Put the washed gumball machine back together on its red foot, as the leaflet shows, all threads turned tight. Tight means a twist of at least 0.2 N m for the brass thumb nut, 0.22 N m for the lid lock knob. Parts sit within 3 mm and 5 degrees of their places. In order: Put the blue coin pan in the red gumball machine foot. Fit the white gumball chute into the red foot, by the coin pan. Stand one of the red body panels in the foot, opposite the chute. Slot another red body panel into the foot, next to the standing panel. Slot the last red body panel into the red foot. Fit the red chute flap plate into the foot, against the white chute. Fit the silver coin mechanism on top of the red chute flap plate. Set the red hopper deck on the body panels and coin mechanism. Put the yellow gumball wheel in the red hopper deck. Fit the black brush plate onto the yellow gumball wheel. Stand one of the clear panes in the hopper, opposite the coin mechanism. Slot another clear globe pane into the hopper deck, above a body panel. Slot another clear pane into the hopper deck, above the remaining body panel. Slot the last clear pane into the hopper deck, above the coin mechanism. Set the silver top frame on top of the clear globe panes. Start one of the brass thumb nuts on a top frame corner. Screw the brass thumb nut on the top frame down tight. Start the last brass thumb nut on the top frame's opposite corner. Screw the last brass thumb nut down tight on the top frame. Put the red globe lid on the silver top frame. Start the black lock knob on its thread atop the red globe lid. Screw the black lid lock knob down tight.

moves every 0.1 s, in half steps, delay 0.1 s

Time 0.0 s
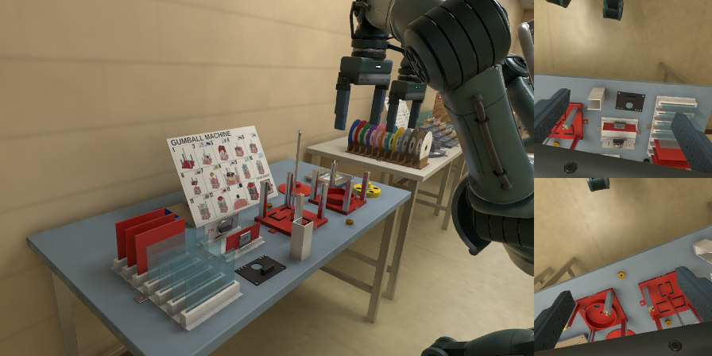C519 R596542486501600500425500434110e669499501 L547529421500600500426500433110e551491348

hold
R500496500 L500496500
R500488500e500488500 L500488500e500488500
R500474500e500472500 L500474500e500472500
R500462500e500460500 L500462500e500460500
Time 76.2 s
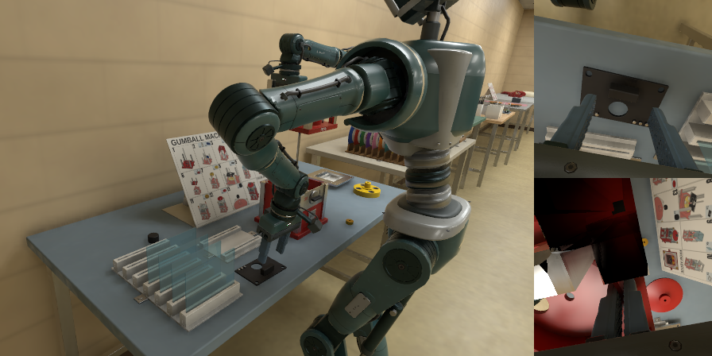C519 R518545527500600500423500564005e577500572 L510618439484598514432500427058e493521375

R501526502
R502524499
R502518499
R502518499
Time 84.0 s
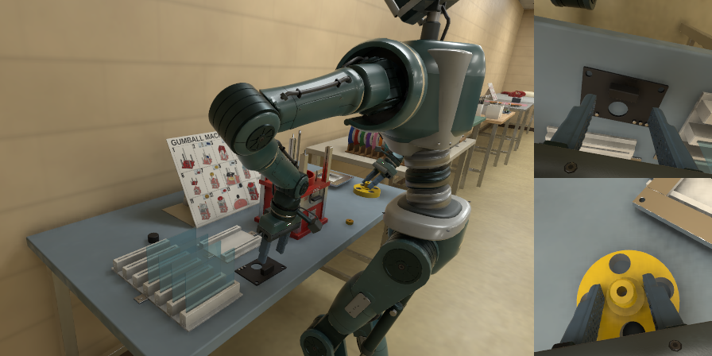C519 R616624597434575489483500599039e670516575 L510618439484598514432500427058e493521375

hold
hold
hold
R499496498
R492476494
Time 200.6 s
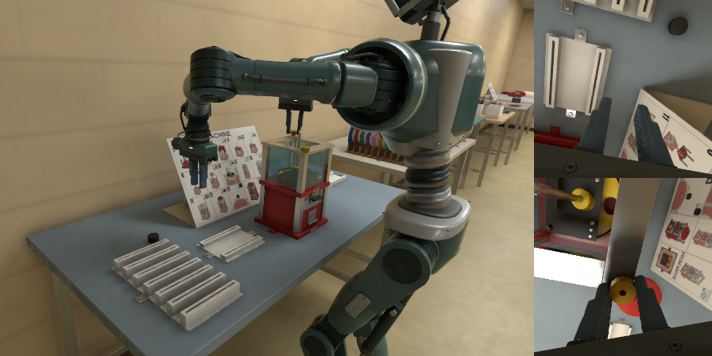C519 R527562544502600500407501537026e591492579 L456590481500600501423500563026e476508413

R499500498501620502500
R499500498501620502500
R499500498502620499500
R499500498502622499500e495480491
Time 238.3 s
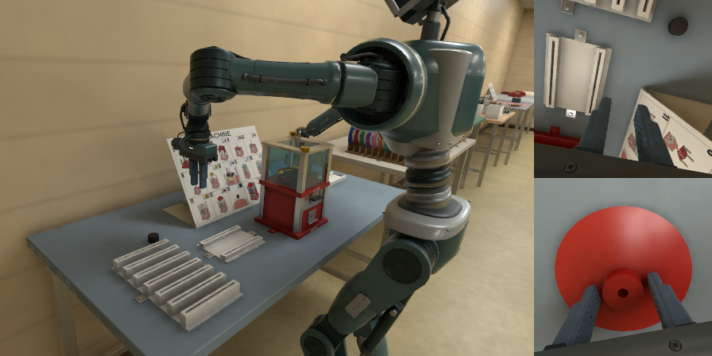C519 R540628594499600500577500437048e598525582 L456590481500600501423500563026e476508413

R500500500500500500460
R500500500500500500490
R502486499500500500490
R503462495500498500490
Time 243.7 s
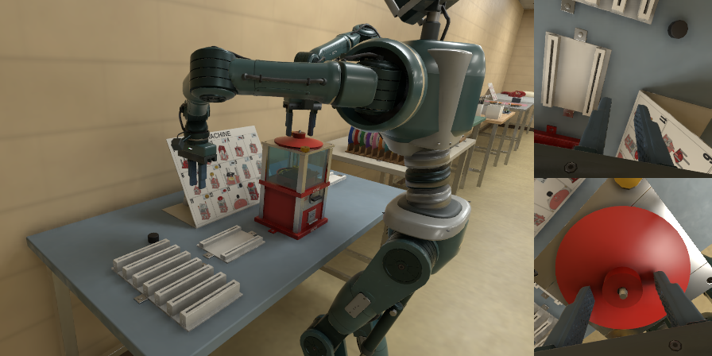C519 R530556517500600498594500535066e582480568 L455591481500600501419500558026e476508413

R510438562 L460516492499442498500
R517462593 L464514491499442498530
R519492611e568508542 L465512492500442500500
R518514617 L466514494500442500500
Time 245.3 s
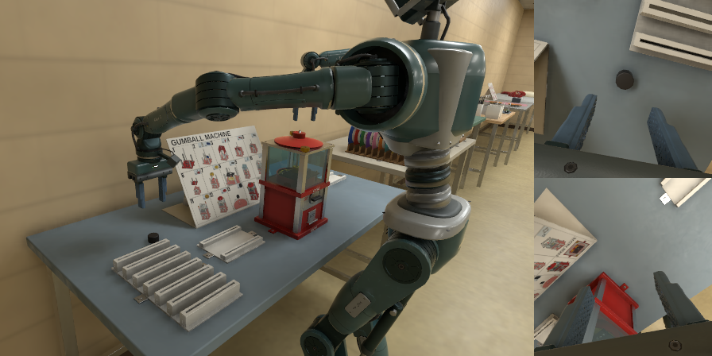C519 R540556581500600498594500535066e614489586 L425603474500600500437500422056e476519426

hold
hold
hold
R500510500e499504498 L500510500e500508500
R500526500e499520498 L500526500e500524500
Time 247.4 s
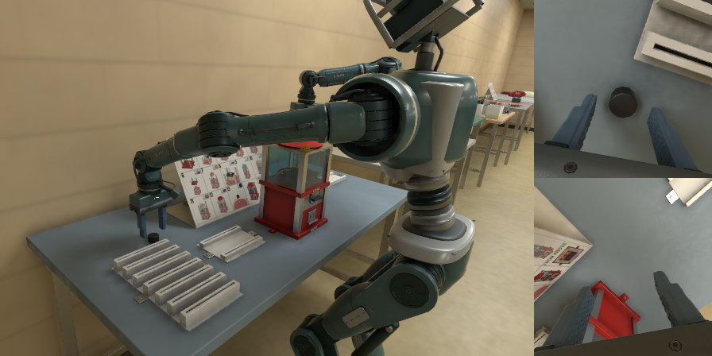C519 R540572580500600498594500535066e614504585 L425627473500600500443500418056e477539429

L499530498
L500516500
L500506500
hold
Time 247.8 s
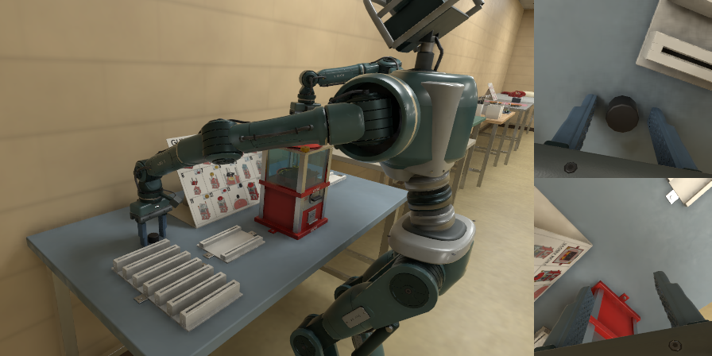C519 R540572580500600498594500535066e614504585 L425632473500600500444500417056e478544432

hold
L500500500500500500460
L499500498500500500460
L499500498500500500460
L500500500500500500460
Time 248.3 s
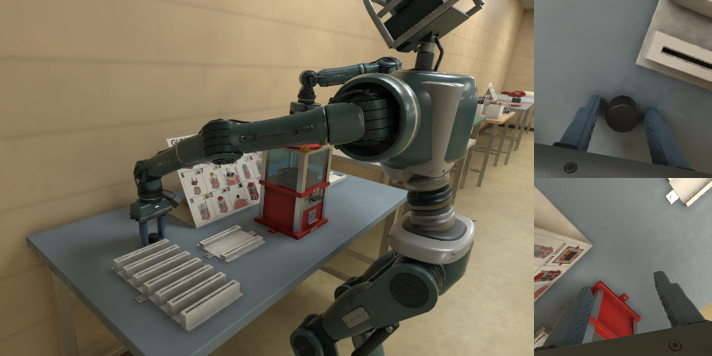C519 R540572580500600498594500535066e614504585 L425632473500600500444500417043e478544432

L500500500500500500461
L500500500
hold
hold
R500496500 L500496500
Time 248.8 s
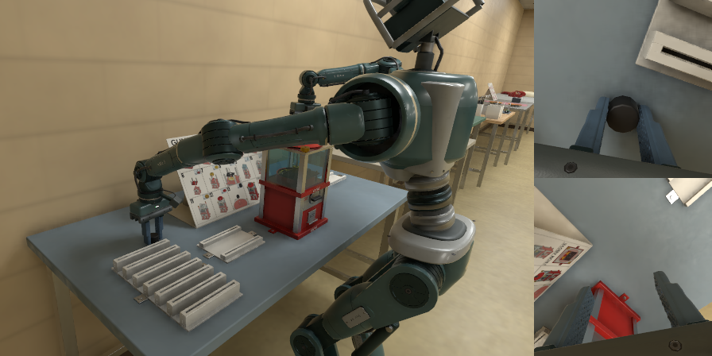C519 R540572580500600498594500535066e614504585 L425632473500600500444500417031e478544432

R500482500e500484500 L500482500e499478498
R500464500e500468500 L500464500e497462497
R500452500e500460500 L500450500e498454494
R500456500e500460500 L502456499e498458494
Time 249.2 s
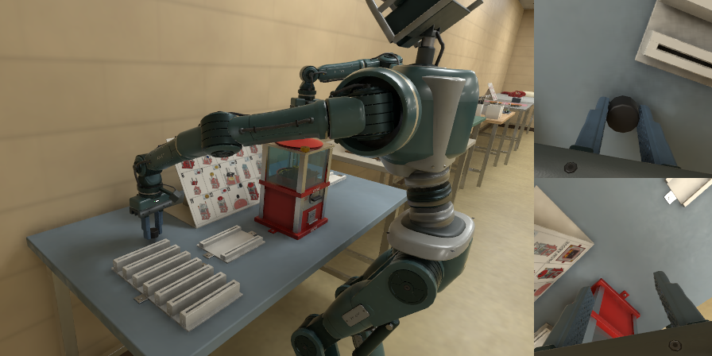C519 R540566580500600498594500535066e614501585 L425627473500600500444500417031e478540432

R500464500e500464500 L500464500e500464497
R500470500e498468501 L501470502e501468502
R500472500e498468501 L500470500e503468503
R500480500e498470501 L500478500e504474507
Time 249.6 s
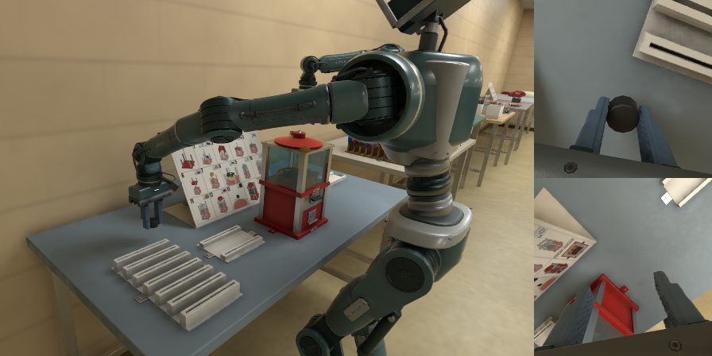C519 R540558580500600498594500535066e614493585 L425619473500600500444500417031e478532431

hold
hold
R500500500
L498498501
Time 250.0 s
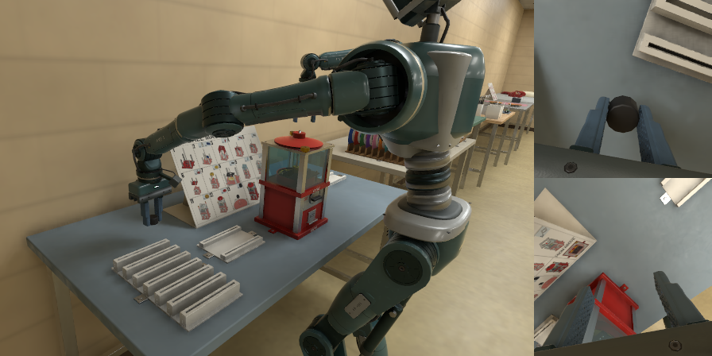C519 R540557580500600498594500535066e614489585 L425617473500600500444500417031e478529432

hold
L501482502500498500500
L504450502500494500500
L514418504500488500500
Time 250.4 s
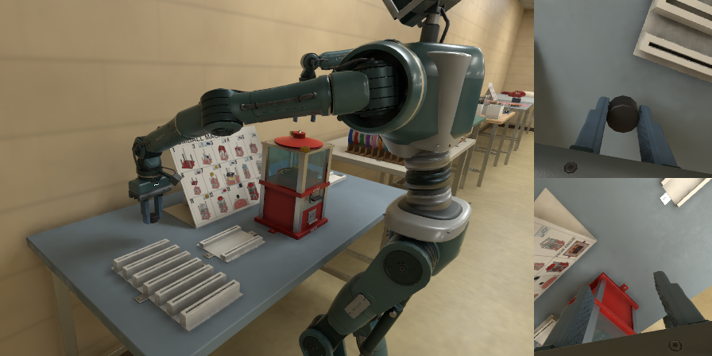C519 R540557581500600498594500535066e614489585 L425614473500600500445500417031e478528431

L526396510502484499500
L544392518502480499500e492426452
L564400528499478498500
L584416532499476498500
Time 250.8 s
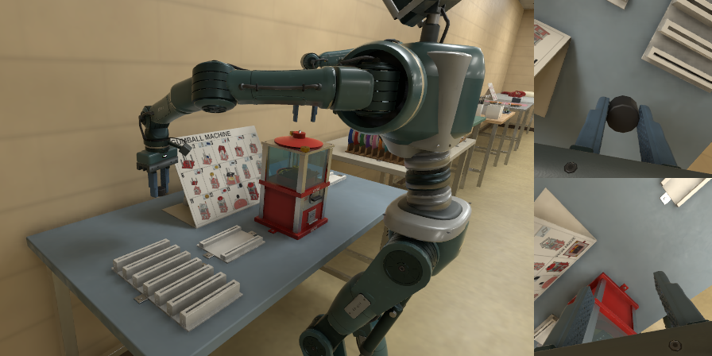C519 R540557580500600498594500535066e614489585 L432593476499600501456501410031e476514421

L596432538499476498500
L602444543499474498500
L605448546500472497500e503464503
L608450546500472497500e503460513
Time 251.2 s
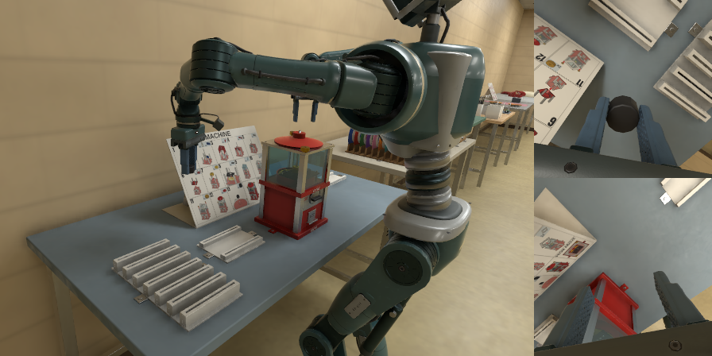C519 R540557580500600498594500535066e614489585 L452579485499600501473500404031e476504416

L608450546499472498500
L606450544499470498500
L606450544499470498500
L606450544499472498500
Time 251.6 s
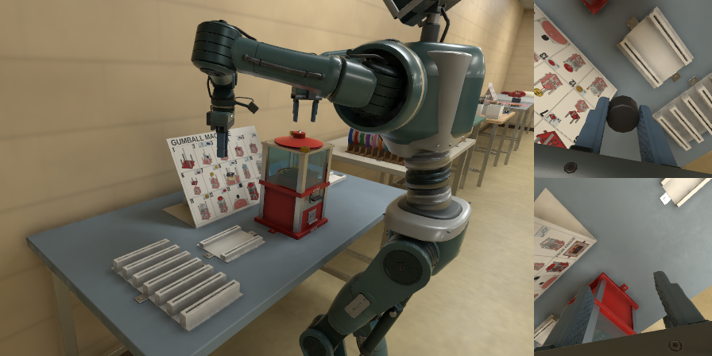C519 R540557580500600498594500535066e614489585 L474568494499600500495500400031e477497419

L605450546500472497500e510462554
L605450546500474497500
L606450544499474498500
L606450544500476500500
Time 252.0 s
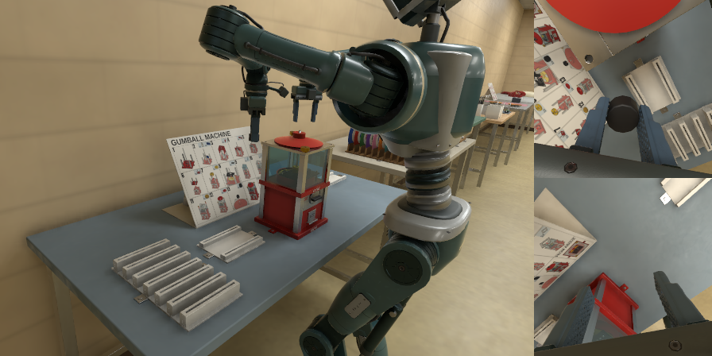C519 R540557580500600498594500535066e614489585 L497557504500600500514500401031e479489430

L604450544500478500500
L600456542499480498500e534460570
L593466540499482498500e536464566
L578484535502488499500e531480557
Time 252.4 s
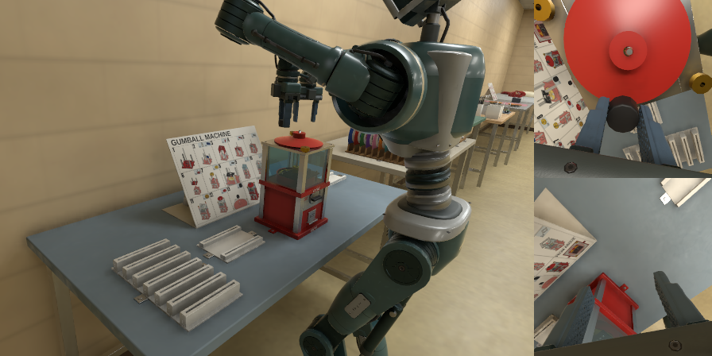C519 R540557580500600498594500535066e614489585 L519548513499600499530500405031e485481445

L556506524502492499500e521494542
L531514513
L512510505
hold
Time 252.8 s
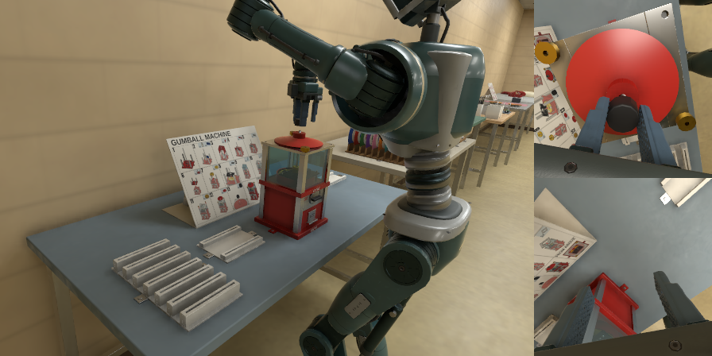C519 R540557580500600498594500535066e614489585 L529548517500600500535500406031e490478454

L500500500
hold
L500502500
L500506500498500501500
L500512500
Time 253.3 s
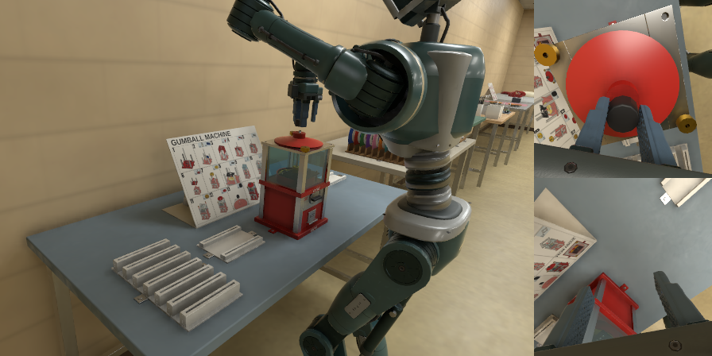C519 R540557580500600498594500535066e614489585 L529549518500600500535500406031e490479455

L501518502498500501500
L501520502
L500516500
L499510498
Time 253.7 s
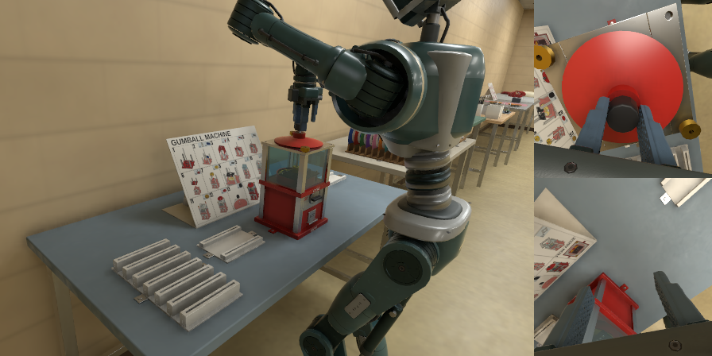C519 R540557580500600498594500535066e614489585 L529552518499600499535499406031e490480456

hold
hold
L498504501500546500500
L498504501500594500500e490522500
L498504501500614500500
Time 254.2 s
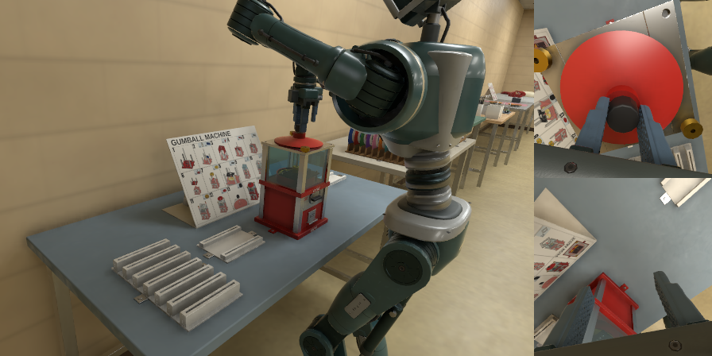C519 R540556580500600498594500535066e614489585 L529552518499600499523500403031e489481457

L498504501499616498500e490524500
L498504501499616498500
L498504501499616498500e492520499
L498504501500616497500
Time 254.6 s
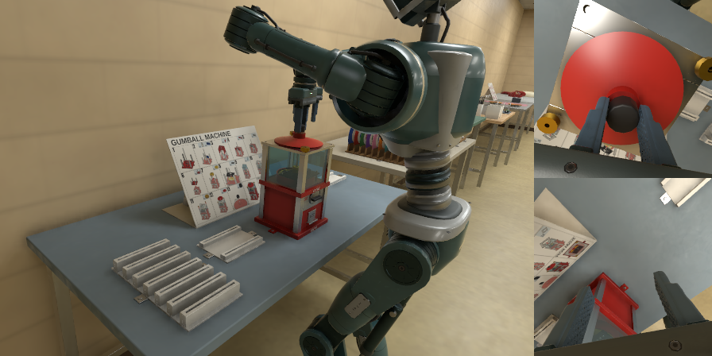C519 R540556580500600498594500535066e614489585 L529552517499600499443499418031e487486457

L498504501500616497500
L498504501500616500500e493518498
L498504501500616500500
L498504501499616498500
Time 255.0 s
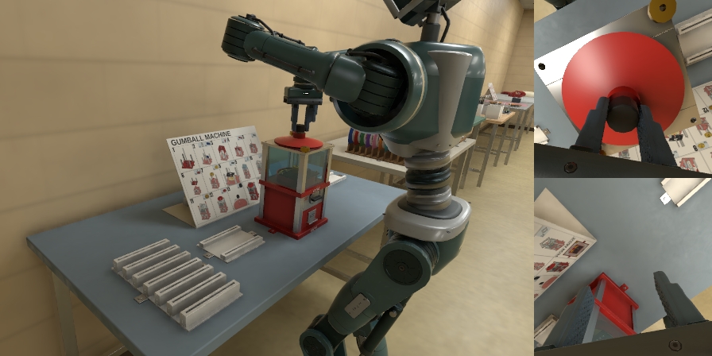C519 R540557580500600498594500535066e614489585 L529552517499600500401499487031e486490457

L498504501500616497500e496518501
L498504501500616497500
L498504501499616498500
L498504501499616498500e497518503
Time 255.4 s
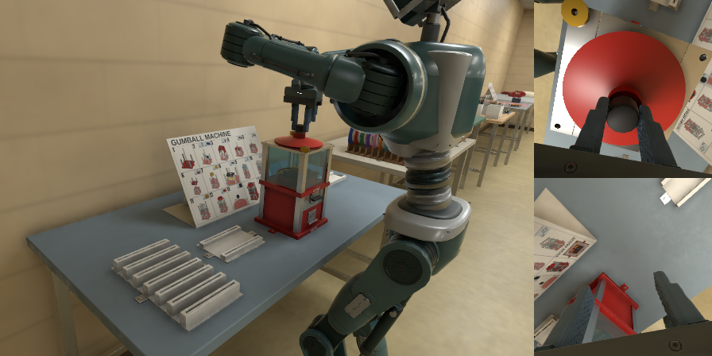C519 R540556580500600498594500535066e614489585 L529552518499600500425500566031e485494457

L498504501499616498500
L498504501499616498500e498512501
L498504501499616498500
L498504501499616498500
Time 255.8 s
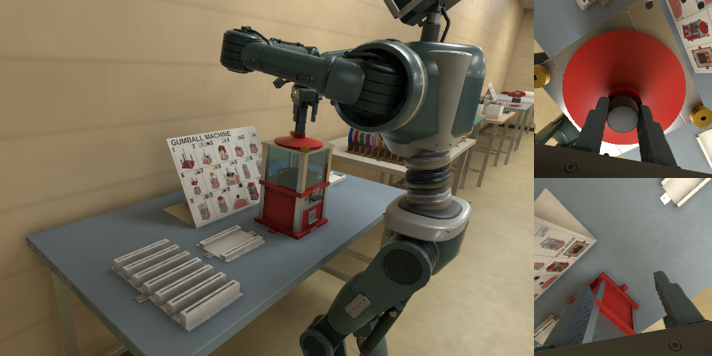C519 R540557580500600498594500535066e614489585 L529553518499600499499501600031e485497457

L498504501499616498500e498512501
L498504501499616498500
L498504501499616498500
L498504501499616498500e500512503
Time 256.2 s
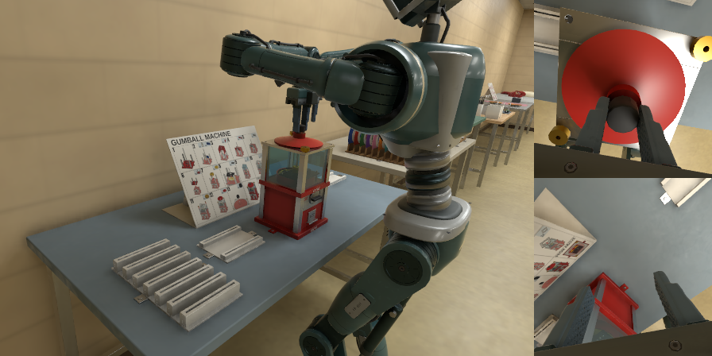C519 R540556580500600498594500535066e614489585 L529553518499600499574501567031e485499458

L498504501500616500500
L498504501500616500500
L498504501499608498500e500512503
L498504501499570498500
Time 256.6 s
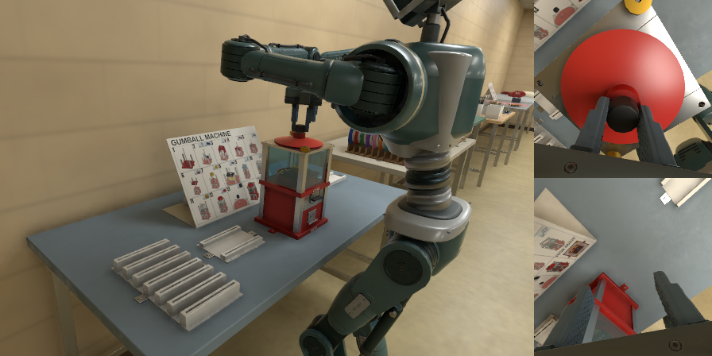C519 R540556580500600498594500535066e614489585 L529553518499600499599501490031e484502458

hold
L498504501500506500500
hold
L498504501500500500510
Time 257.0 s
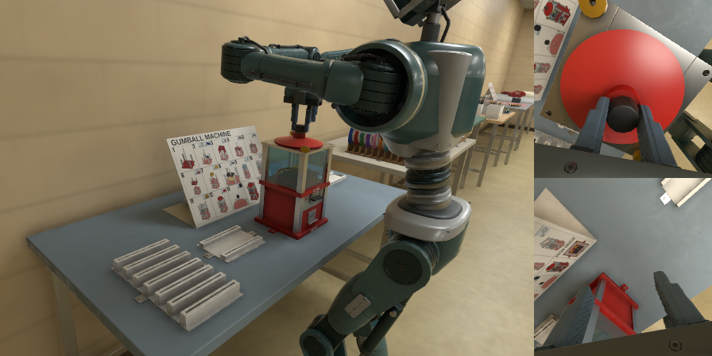C519 R540556580500600498594500535066e614489585 L529553518498600499592501460031e485502459

hold
hold
hold
L499500498500492500500
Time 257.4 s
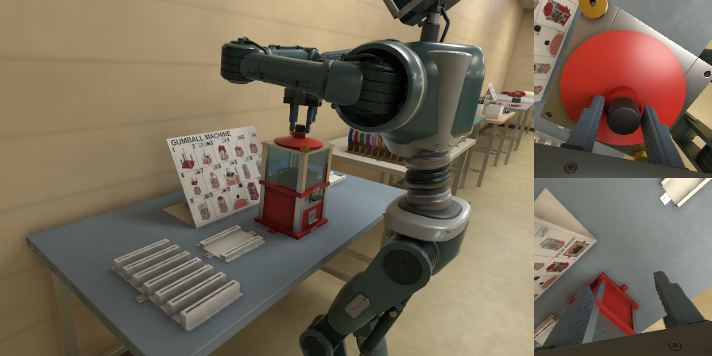C519 R540557581500600498594500535066e614489585 L529553518499600499592501460041e484503459

L499498498500452500500
L500496500500408500500e500486497
L500496500500386500500
L500496500500380500500
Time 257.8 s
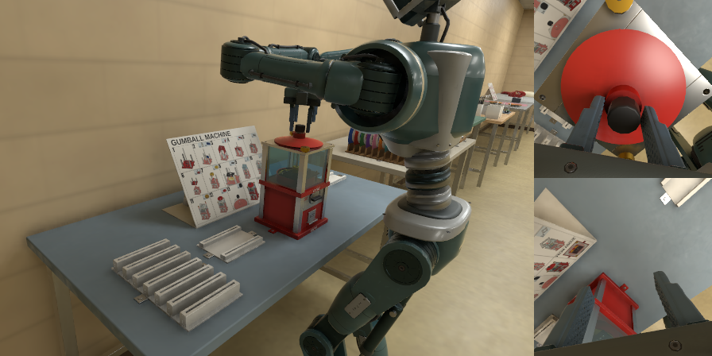C519 R540557580500600498594500535066e614489585 L529553518499600499600501493041e484501458

L500498500501380502500
L500500500500380503500e502484499
L500500500498382501500
L500498500500382500500
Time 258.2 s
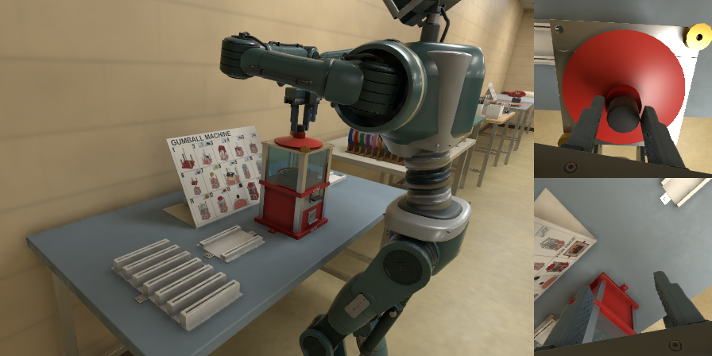C519 R540556580500600498594500535066e614489585 L529552518499600499569501572041e485499458

L500498500501380502500e501484494
L500500500501380502500
L501500502498380501500
L500500500500380500500e503486500
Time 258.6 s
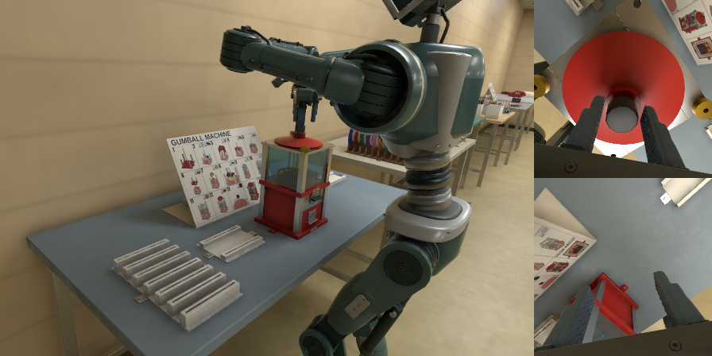C519 R540557580500600498594500535066e614489585 L529552518499600500489500599041e485496457

L500500500500382500500
L500500500500382500500e503480497
L500500500500380500500
L500500500498380501500
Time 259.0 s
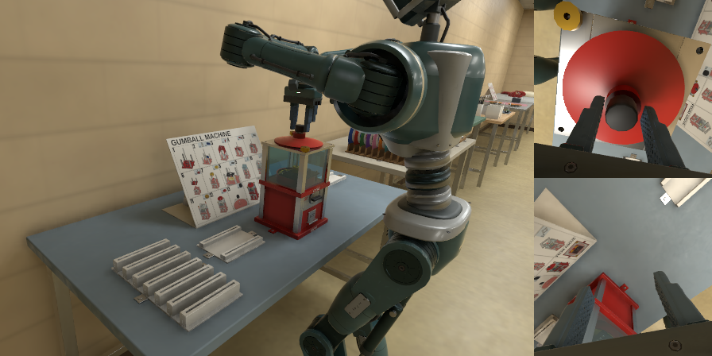C519 R540556580500600498594500535066e614489585 L529552518500600499417500555041e485493457

L500500500498380501500e506482501
L500500500501380502500
L500498500501382502500e506474495
L500500500500382500500
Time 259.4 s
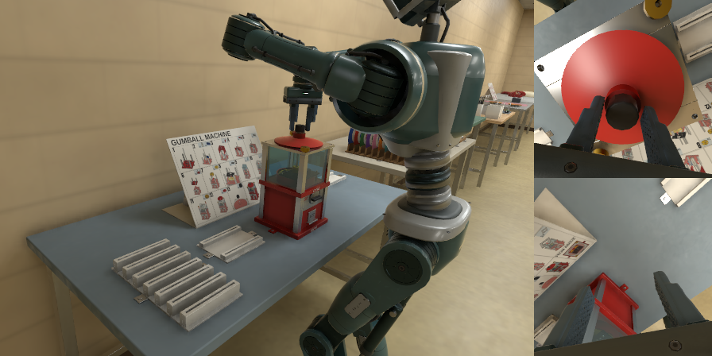C519 R540557580500600498594500535066e614489585 L529552518499600500404499470041e486489457

L500500500500380500500
L500500500500380500500e510474500
L500498500501380502500
L500500500500388500500
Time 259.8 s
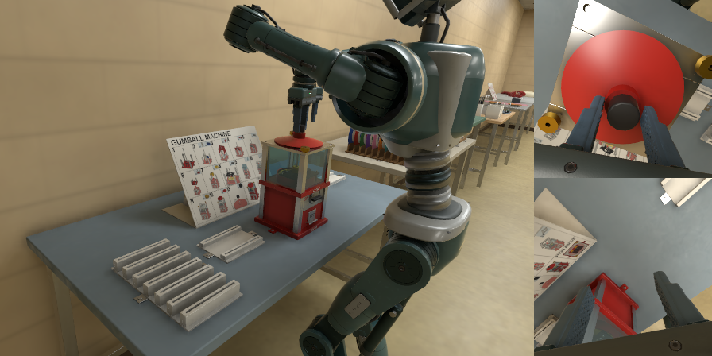C519 R540557580500600498594500535066e614489585 L529552518499600499461499408041e488484456

L500502500500430500500
L500500500500474500500
hold
hold
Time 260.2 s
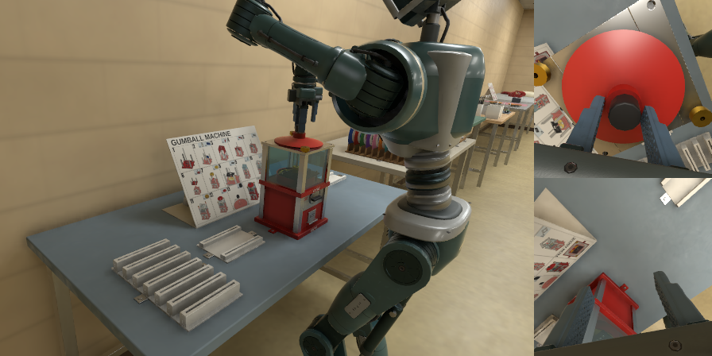C519 R540557580500600498594500535066e614489585 L529552518499600500514500401041e489481456

L500500500500500500460
hold
hold
hold
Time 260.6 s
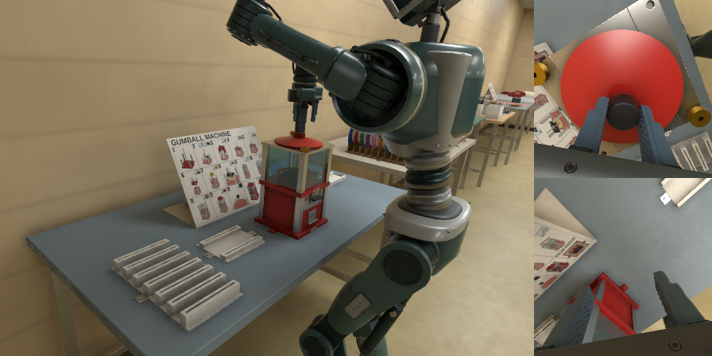C519 R540557580500600498594500535066e614489585 L529552518499600499514499401032e489481456

L500500503500510500500
L500500503500550500500
L500500503500594500500e493518501
L500500503500614500500
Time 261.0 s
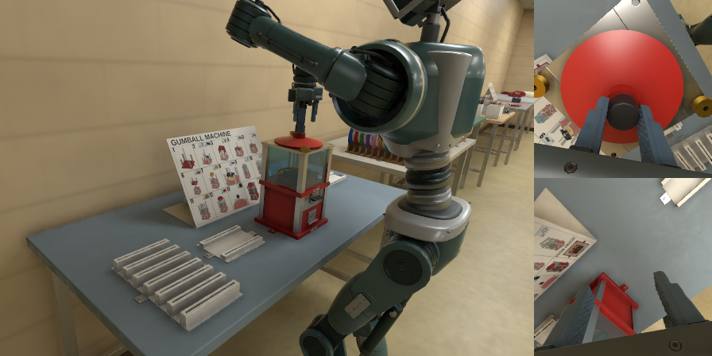C519 R540556580500600498594500535066e614489585 L529552518499600499490499400031e489482456

L500500500500620500500e490520498
L500500500500620497500
L500500500499620498500
L500500500499620498500e494520502
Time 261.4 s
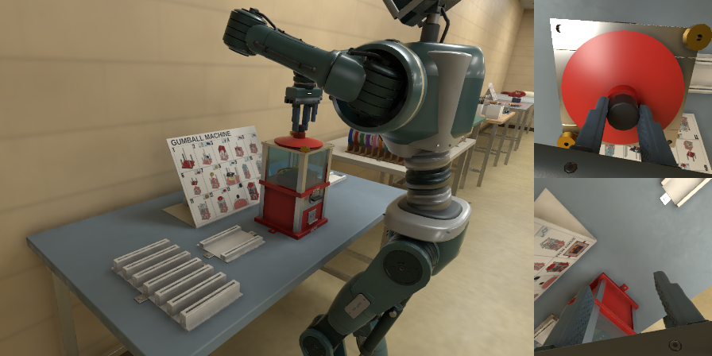C519 R540556581500600498594500535066e614489585 L529552518499600499417499444031e487487456

L500500500500620497500
L498500501500620497500
L497500500500620497500e497518503
L497500500500620500500
